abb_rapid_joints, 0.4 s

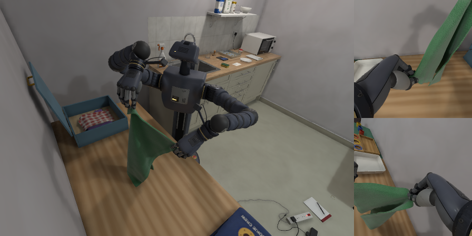R joints 127 21 -86 71 81 -84 46, 622 -76 1305, 21 0 -98, 97 8 21, 0, tips 14 44 124, 21 49 125, 3 54 127, -13 47 122, -27 49 110. L joints 99 40 -77 76 113 -65 23, 623 112 1134, -23 -52 -82, -91 41 0, 0, tips 16 -41 124, 22 -52 126, 3 -46 125, -13 -47 122, -28 -49 109. Torso joints 639. Base. Camera 1109 212 1690, -77 -17 -62, -28 96 9
T_ROB_R: MoveAbsJ [126.8,20.9,-85.7,71.2,81.0,-84.0,46.2], vmax, fine, tool0;
T_ROB_R: g_MoveTo 0.0;
T_ROB_R: Set_thumb [14.5,44.2,124.0];
T_ROB_R: Set_index [21.4,49.1,125.3];
T_ROB_R: Set_middle [3.4,54.4,127.4];
T_ROB_R: Set_ring [-12.7,47.2,121.7];
T_ROB_R: Set_little [-27.4,48.8,109.6];
T_ROB_L: MoveAbsJ [98.7,40.3,-77.4,75.6,112.5,-64.8,23.0], vmax, fine, tool0;
T_ROB_L: g_MoveTo 0.0;
T_ROB_L: Set_thumb [15.9,-41.0,124.2];
T_ROB_L: Set_index [21.8,-51.9,126.1];
T_ROB_L: Set_middle [3.2,-45.9,125.1];
T_ROB_L: Set_ring [-12.9,-47.1,121.5];
T_ROB_L: Set_little [-28.0,-49.3,109.1];
Set_torso [639.0];
Set_base [0.0,0.0,0.0];

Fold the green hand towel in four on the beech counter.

T_ROB_R: MoveAbsJ [126.6,21.2,-86.1,70.6,80.3,-84.2,46.5], vmax, fine, tool0;
T_ROB_R: Set_thumb [21.3,84.9,97.3];
T_ROB_R: Set_index [18.3,24.6,112.1];
T_ROB_R: Set_middle [5.1,37.0,117.6];
T_ROB_R: Set_ring [-12.7,47.6,121.7];
T_ROB_R: Set_little [-27.4,49.5,109.5];
T_ROB_L: MoveAbsJ [104.6,39.8,-79.7,73.4,110.7,-67.8,25.0], vmax, fine, tool0;
T_ROB_L: Set_thumb [21.8,-82.9,98.1];
T_ROB_L: Set_index [17.9,-24.4,112.1];
T_ROB_L: Set_middle [5.0,-35.0,117.2];
T_ROB_L: Set_ring [-12.8,-47.0,121.5];
T_ROB_L: Set_little [-27.9,-49.5,109.1];
